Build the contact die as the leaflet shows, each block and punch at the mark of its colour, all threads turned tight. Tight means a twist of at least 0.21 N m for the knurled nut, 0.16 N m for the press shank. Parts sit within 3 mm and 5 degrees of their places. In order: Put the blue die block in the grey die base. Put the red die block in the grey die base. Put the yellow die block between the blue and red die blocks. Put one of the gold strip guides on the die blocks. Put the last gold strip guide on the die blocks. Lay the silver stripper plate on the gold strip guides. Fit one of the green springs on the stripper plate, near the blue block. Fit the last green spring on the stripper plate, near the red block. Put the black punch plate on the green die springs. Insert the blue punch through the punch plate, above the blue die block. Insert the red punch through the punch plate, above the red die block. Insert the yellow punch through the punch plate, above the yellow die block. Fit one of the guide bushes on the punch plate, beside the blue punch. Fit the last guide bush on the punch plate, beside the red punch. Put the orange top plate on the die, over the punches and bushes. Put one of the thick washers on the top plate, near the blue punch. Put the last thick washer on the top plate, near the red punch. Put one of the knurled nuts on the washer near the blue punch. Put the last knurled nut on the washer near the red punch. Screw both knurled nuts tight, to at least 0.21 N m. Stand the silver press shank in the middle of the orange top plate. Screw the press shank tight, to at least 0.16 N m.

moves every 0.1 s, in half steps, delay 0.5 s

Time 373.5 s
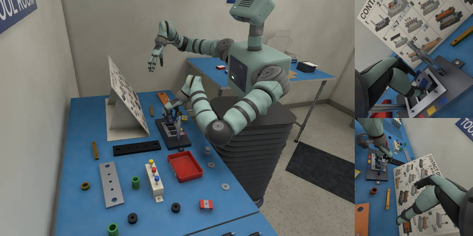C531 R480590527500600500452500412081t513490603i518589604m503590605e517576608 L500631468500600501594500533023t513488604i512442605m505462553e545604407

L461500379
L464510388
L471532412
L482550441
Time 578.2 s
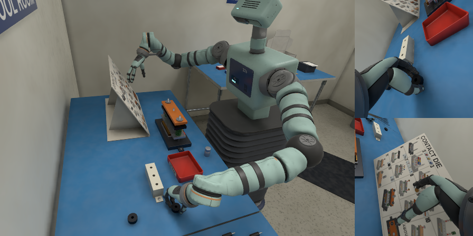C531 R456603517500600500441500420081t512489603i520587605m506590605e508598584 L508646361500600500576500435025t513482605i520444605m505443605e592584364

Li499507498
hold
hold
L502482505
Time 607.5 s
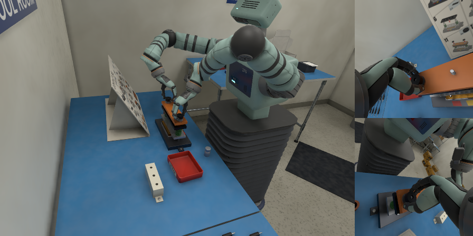C531 R497612483500600499590499456028t513520605i520560605m506559606e494560560 L510612445500600500564500577027t513481605i520441605m505441605e550524408

R503496499500600500500t501517494i499493498m500491497e519478570 L503496499501594498500t502479493i498511497m499513495
R503498499500610500500t502520493i499491497m499489496 L503498499501608498500t501482494i498510497m499510496e544550381
R500498500499612502500t502522492 L503498499502612501500t501486496i499508498m500509497
R500498500499610502500t502525491i498488497m499486495e529414517 L503498499502610501500t500490497i500506498m501506498
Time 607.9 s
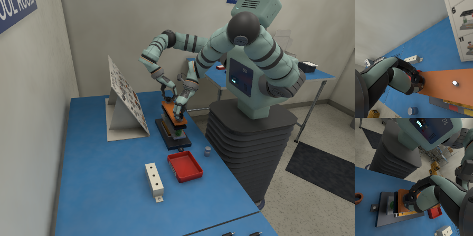C531 R497612483500600499594500465022t513523604i520557604m505558604e494559558 L510612445500600499550501587021t513477604i520444605m505442605e550519417

R500498500498598499500e522422496 L503498499502600501500t500493498i500504499m501505499
R501498503498586499500t501524491 L503498499503588499500t499495499i500503499m500504499e540512464
R499498502500580500500t500520494i499491498m500490497 L502498501501580498500i499504499m500505498
R499496502499576502500t499516495i499493498m501491497e491502478 L502498501501574498500t499492499i499506499m500507498
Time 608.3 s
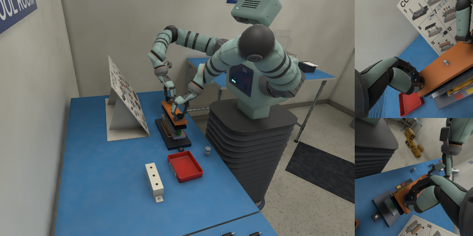C531 R497612483500600501548501412021t513523604i520557604m505557604e498554572 L511612445501600499593500537020t514477604i519444605m504443605e556526397

R499496502499572502500t499513497i500495499m501493498 L499498502500568500500t500489497i499507498m500508497e502520487
R499498502500574500500t498510497i500496499m500494498 L499498502502570501500t500488497i499508498m500509497e496574467
R500498500500590500500t498508498i499496499 L500498500501588498500t499488497i499506499m500506498
R500498500500606500500t498507498i499497499m500495498 L500498500502604496500t499489497i499504499
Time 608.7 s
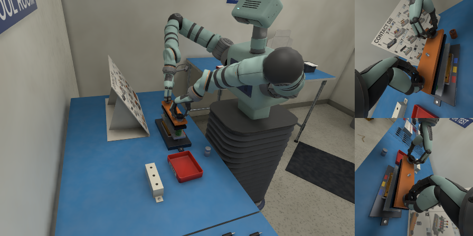C531 R498612483500600500476500403020t514524604i519556605m504557605e502539573 L511612445500600499593499463022t514477604i520443605m505442605e568533381

R499498502500612500500t498506498e515442376 L501498503504612497500t498491498
R498498504500610500500t499509497m500494498 L501498503504614497500t498493498m500505499
R500496504501594503500t500514496i499495499m499493498 L501498503501604498500
R503496504501570503500t500513497i499496499m499494498e535464421 L502498505501586498500t499495499i500504499m500504499
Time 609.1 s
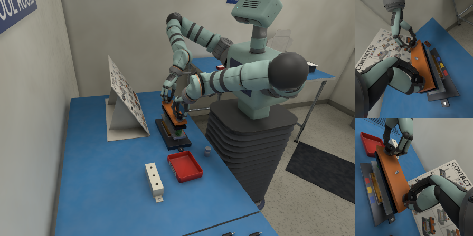C531 R498612483500600500428500430022t514523604i520557605m506558605e500538566 L511612445499600498560499420021t514478604i520445605m506444605e569538378

R501496503500538500500t500504500i500499500m500498500e525476454 L502496505501556498500t500499500i500501500m500502499
R500496504498514499500t500499500i500501500m501501500 L502496505498526499500t501500500i500499500m500500499
Rt500499500i500502500m501502500 L502498505498508499500t500501500i500498500m500499500
R503498504500500500500t500499500i500503500m500503500 Lt500502500i500498500m500498500
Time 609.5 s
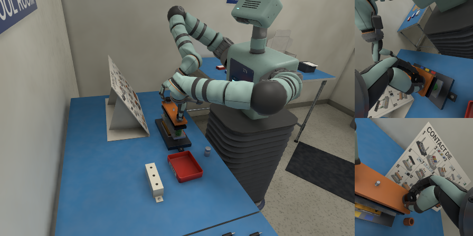C531 R497612482501600500400501504023t513521604i520556605m506557605e503527542 L511612444499600499482499402022t514477604i520443605m506443605e560553379

Rt500498500i500503500m500503500 Lt500502500i500497500m500497500
Rt500497500i500503500m500504500 Lt499504500i500496500m500495500
Lt499505500
Ri500502500 Lt498503500m500498500
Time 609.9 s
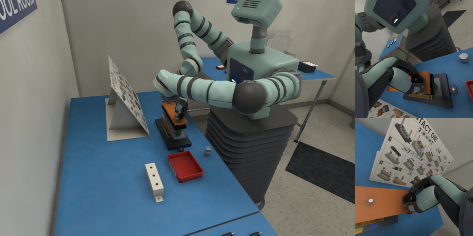C531 R497612482500600500407500537024t513520605i520556605m506557605e509521531 L511612444499600500442499419023t515479604i520443605m506442605e552556385

Rm499501500 L503496504i500499500
Ri500502500
hold
hold
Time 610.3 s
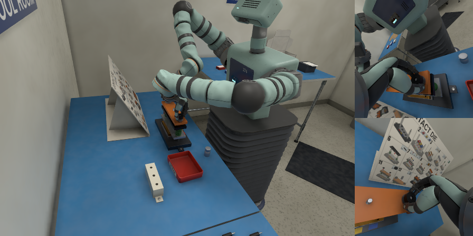C531 R497612483500600500407500537030t513518605i520560605m506561605e509521531 L511612445500600500441500419029t515481604i520439605m506439605e552556385

R502496501500480500500 L502496501500480500500e509520487
R502496501500456500500 L502496501500458500500
R502498501500428500500 L504498502500428500500
R502498501500404500500 L502498501500402500500
R503498504498390499500 L502498501500390500500
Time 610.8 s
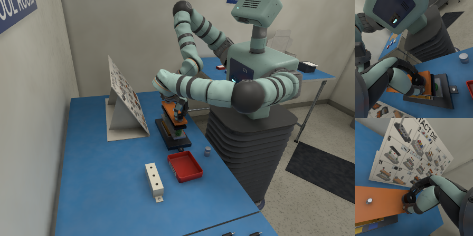C531 R497612483500600500407500537034t513516605i520563605m505563605e509521531 L511612445500600500441500419035t513484604i520437605m506437605e552556386

R503498504498388499500 L502496501499388502500
R500498504500398500500e497544604 L503496504501398503500e542440492
R501498503500408500500 L503496504502408501500
R502498501498412499500 L504496500502414501500
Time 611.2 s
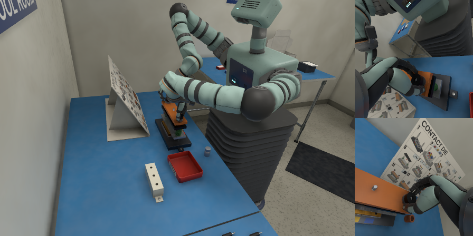C531 R497612482500600500400500496034t513516605i520563605m505563605e505525540 L511612445500600499479499402035t513484604i520437605m506437605e558558380

R502498501498416499500 L503498499500418500500
R500498500498420499500 L500496500500420500500
R498496499498418499500e489546517 L499496502499418502500
R498496499498412499500e477584511 L499496502501410503500
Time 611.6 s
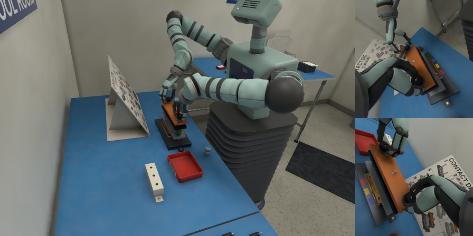C531 R498612483500600501432501426034t513516605i520563605m505563605e501536565 L511612445500600499556499417035t513484604i520437605m506437605e569548374

R502498501500404500500 L499496502500404500500
R504498502498396499500 L501496503500396500500e433452585
R504496500498390499500t500504500i500498500m500497500 L502498501500390500500t500496500i500503500m500504500
R504496500498392499500t500505500i500496500m500496500 L503498499498388499500t500495500i500505500m500505500
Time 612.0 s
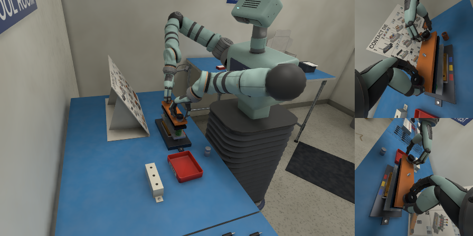C531 R498612483500600501489501401034t513516605i520563605m505563605e503538573 L511612445501600499594499465035t513484604i520437605m506437605e569541376

R505496498500404500500t500505500m500496500 L504496500496398498500t500495500i500505500m500505500
R504498497502434501500t500504500i500496500m500501500 L504496502496426498500t500499500i500501500m500501500e478446606
R503498499502466501500i500496500m500501500 L504496502498454499500t501491498i499503499m499504499e497442595
R504496502502492501500t500506498i500498500m500497499 L504494502499480502500t502479493i498509497m499509496
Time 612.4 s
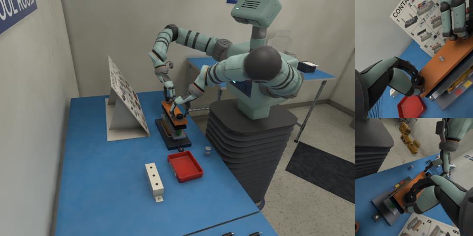C531 R497612483500600500559500419034t513516605i520563605m505563605e497554571 L511612445500600501593500537034t513484604i520437605m506437605e558535388

R504496502501514503500t501516495i499494498m500491497 L503496499500504500500t503468487i498516495m499516493
R503498499499548502500t501514496i499495499m500492498 L503498499500538500500t503472488
R504498497500580500500t501514496i499495499e512490562 L504496497500570500500t502473489
R503498499500600500500t501517495i499493499m499492498 L503496499501594498500t502475490i498512496m500514495
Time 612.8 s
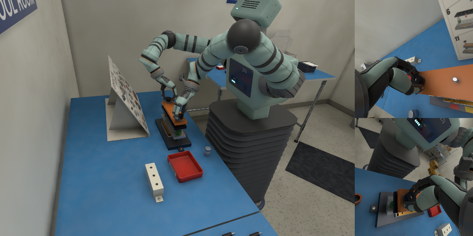C531 R497612482501600499595499467026t513521605i520559605m505560605e493560557 L510612445500600500551500586026t513480605i520442605m506441605e549523412

R503498499500610500500t502520493i499492498m499491497e523460565 L503498499501608498500t501479492i498510497m500511496e543548378
R501498498500612500500t502521492i499491497m499489496 L503498499502612501500t500483495i499508498m500509497
R501498498500610500500t502522492i498490497e527420518 L503498499502610501500t500486496i499506499m500508498e563552397
R501498498498598499500t501524491i498489497m500487496 L501498498502600501500t500489497i500505499m500507498
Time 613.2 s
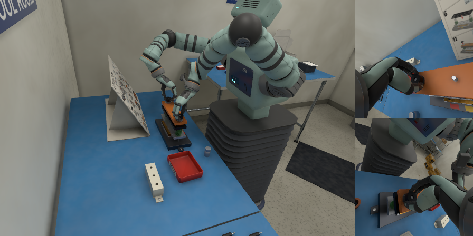C531 R497612483500600500585500447022t513523604i520557605m506558604e494559560 L511612445500600500563500577020t514476604i520444605m505443605e550519415

R500498500498586499500t501523491m500488496 L501498498502588501500t499491498i500504499m500506498e542514461
R500498500500580500500t500520493i499491498m500490497 L502498501501580498500t499494498i500503499m500504498
R498498499499576502500t500518494i499492498m500491497e496484469 L502498501501574498500m500505498
R498496499497570501500t500516495i499493498m500492497 L500498500502568501500t499493498i499504499e504512491
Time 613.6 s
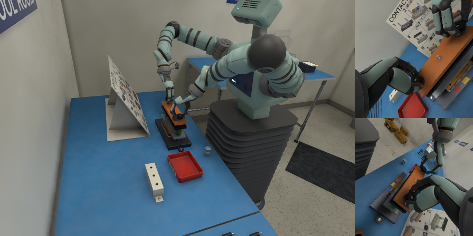C531 R497612483500600501519501402021t514524604i520557605m505558604e499550574 L511612445501600499600499508021t513477604i520444605m505443605e559528391

R498496499499570502500t500514496i499494499m500493498 L497498501501568503500t500487497i499506499m500508498e497564470
R498498499500586500500t499513497i499495499 L497498501500584500500t501480494i498510498m500511496
R498498499500604500500t499512497m500494499 L500498500501604498500t500478493
R499498502500612500500t499511497i499496499m500495499e516448374 L499498502503614499500t499480493
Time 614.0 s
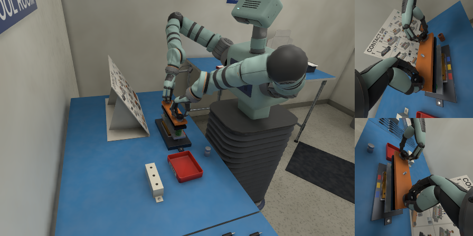C531 R498612483501600501456501410021t514524604i520557605m505557605e502538572 L511612445501600499584499445022t513477604i520443605m505442605e569532381

R498498504500612500500t500510497i499498499m500496499 L501498503502616501500t498484495i499508498m500508497
R500498504500596500500t500509498 L500498504502606501500t498487496i499506498m501507498
R500498504500574500500t500507499i500499500m500498499 L500498504500592500500t498491498i500505499m501505499e440542544
R500498504500544500500t500503500m500499500 L502498505497562501500t500496499i500502499m500502499
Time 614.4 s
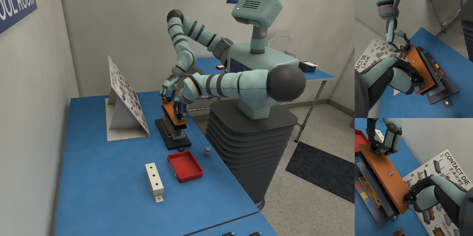C531 R498612482501600500412500452022t513523604i520557605m505557605e501534561 L511612445500600499539499408021t514477604i520444605m505443605e569542376

Rt501500500i500500501m500501500 L502498505497530501500t501500500i500499500m499500500
R503498504t501500500i500501500 Lt501500500i499498500m499499500
Rt501499500i500502500m500502500 L500498504497504501500t500501500i499498500m500498500
Rt500499500i500503500m500503500 L501498503t499501499i500497500m500497499
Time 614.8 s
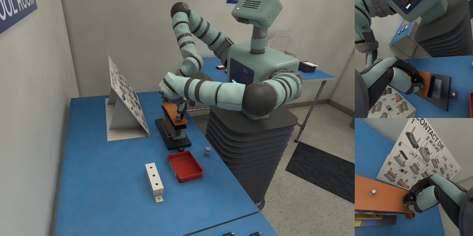C531 R497612482500600500403500525023t512522604i520556605m506557605e506524537 L511612444500600501461501408021t513477604i520444605m505443605e557555381

Rt500495499i500506500m500505500 Lt499504500i500495500m500495500
Ri500505500 Lt498505500
R502496501500490500500i500503500 L502496501500490500500
R502496501500472500500t500499500 L502496501500472500500t499502500m501499500
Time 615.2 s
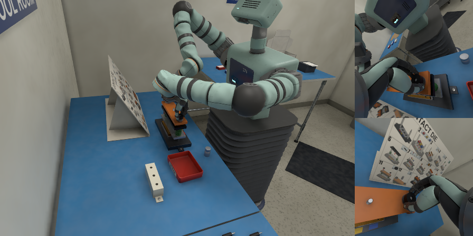C531 R497612482500600500407500537026t513519605i520557605m506558605e509522531 L511612445500600501442500418025t515480605i520443605m505442605e553558385

R502498501500444500500 L504498502500444500500
R503500504500414500500 L504498502498414499500
R503498504500396500500 L502496501498394499500e562470457
R503498504498388499500 L501496503499388502500
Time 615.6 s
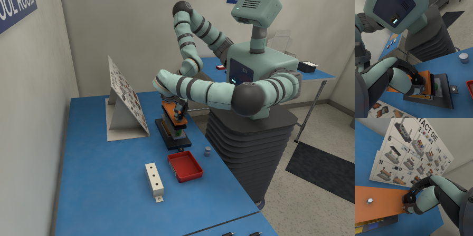C531 R497612483500600500407500536035t513515604i520563605m506563605e509522531 L511612445500600500443500418033t514484604i520438605m505437605e552558385

R503496504498394499500 L501496503501394503500
R500496504497408501500e503536589 L501496503502408501500e530434504
R499498502498418499500 L504496502502418501500
R502500501501420498500 L504498500500422500500
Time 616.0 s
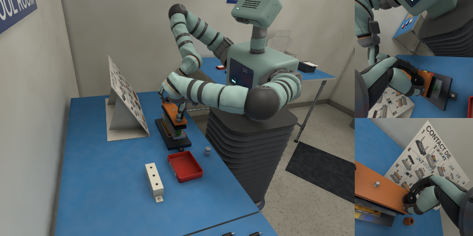C531 R498612482500600500401501486036t513515604i520563605m506563605e504526543 L511612445501600499490499401035t513485604i520437605m506437605e559557379

R502498501501420498500 L502498501500422500500
R500496500498422499500 L499496502500422500500
R499496497497418501500e482568522 L499496502499416502500
R498498499498410499500 L500496500499408502500
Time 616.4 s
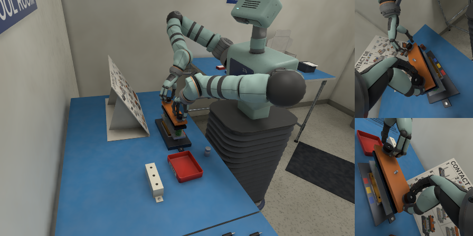C531 R498612483500600501437500422036t513515604i520563605m506563605e501537566 L511612445501600499561499421035t513485604i520437605m506437605e570545375

R501498503499402497500 L499496502499402502500
R504496502498394499500 L501496503500394500500
R504498500498390499500t500504500i500496500m500496500 L502496501500390500500t500495500i500504500m500504500
R505496498500394500500t500505500i500495500m500495500e477530421 L504496500497390501500m500505500
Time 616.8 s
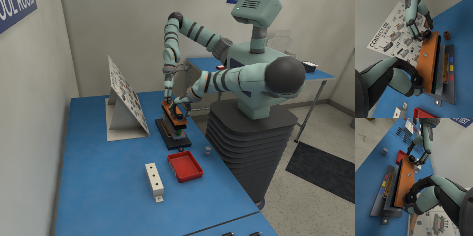C531 R497612483500600501492501400036t513515604i520563605m506563605e503538573 L511612445501600499595499468035t513485604i520437605m506437605e568538378

R505496498500410500500t500505500i500495500m500495500 L504498500496402500500t500495500i500505500m500505500
R504496500500442500500t500504500i500496500m499500500 L504498502498432499500t500498500i500502500m500502500e481460591
R503498499502472501500t500501500i500499500m500499500 L504496502500462500500t500494499i500502499m500502499e498460575
R503498499501494503500t501511497i499495498m500494498 Lt501483495i499507498m499507497
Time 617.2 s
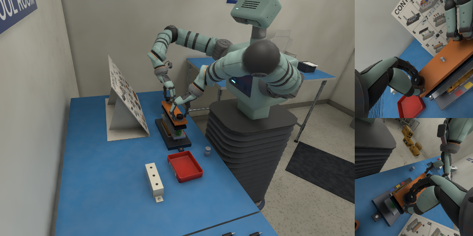C531 R497612483500600500562500422035t513515604i520563605m506563605e497555571 L511612445501600501591499542035t513485604i520437605m506437605e557532391

R504498502499520502500t501517495i499492498m500491497 L502496501500512500500t502478493i499510497m499510496
R504498500500556500500t501513496i499493498m499493497 L503498499500546500500i499511497m499511496
R503498499502586501500t502515495i499492498m499492497e513484563 L504496497500576500500t502480493i499511497m500512496
R503498499502604501500t502518495i499492498m499491497 L503496499501598498500t501477492i499512497m500512496
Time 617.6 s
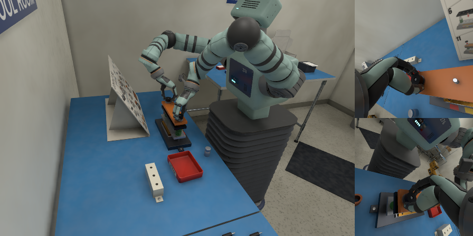C531 R497612483501600500595499467026t513520604i520558605m505559605e493560557 L511612445500600500550500587026t513480604i520442605m506441605e549521414

R503498499500610500500t503520493i498490497m500490496 L503498499501608498500t501476491
R500498500499612502500t503522492i498489497m500489496e527442545 L503498499502610501500t501477491
R500498500499606502500e527418513 L503498499502606501500t500482494i498509498m500509497
R502498501498596499500t501520493i499490497 L501498498502598501500t500486496i498506499m500508498e555530436
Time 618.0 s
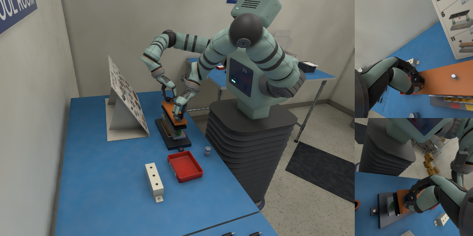C531 R497612483500600500582500443022t512523604i520556605m505558605e494560561 L511612445500600500566500575021t514477604i520443605m505443604e551519414

R501498503498586499500t500519493m500491497 L501498498503590499500t499490497i499505499m501506498
R499498502500580500500t500516495i499492498m500492498 L502498501501582498500t499492498i499504499m501505498e523490489
R500496500499576502500t500513496i499493498m500493498e490500475 L502498501500574500500t498494499m501504499
R499496502499572502500t500511497i499494499 L499498502502570501500t498495499i499504499m500504499e502530483
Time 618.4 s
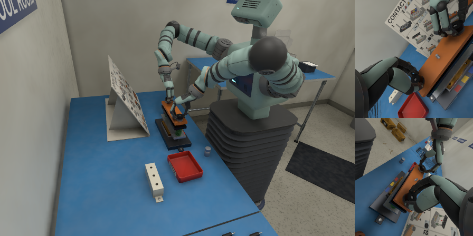C531 R498612483500600501514501401021t514523604i520556605m505557604e499550574 L511612445501600499600499505020t514476604i521444605m505443605e560529390

R499498502500576500500t500509498i499495499m499495498 L497498501500574500500t499492498i499505499m500506498e499586457
R500498500500592500500t499508498 L500498500501592498500t500490497
R500498500500608500500 L500498500503608499500t499490497
R499498502500614500500t500511497m500494498e519444369 L501498503503614499500t499490497
